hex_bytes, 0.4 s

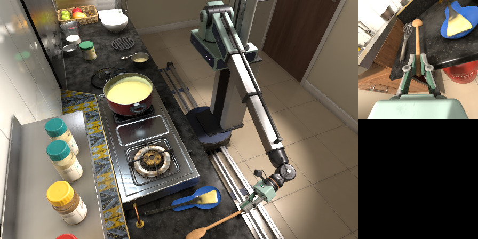R 280 948 396, -80 25 -55, -36 54 76, 11. Base. Camera 996, 1 73 68, 100 -1 0

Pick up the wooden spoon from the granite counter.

7DA82A7AF9207F1B59F04800800800
